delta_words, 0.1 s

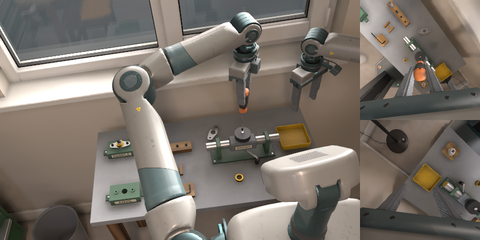R 333 969 907, 0 100 0, -82 0 -57, 80. L 109 844 831, 0 100 0, 46 1 89, 31. Base. Camera 1151, -9 74 66, 99 11 0

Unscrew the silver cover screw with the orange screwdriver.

R right 0 tipaway 0 L left 1 near 1 cw 33 close 9 B500500500
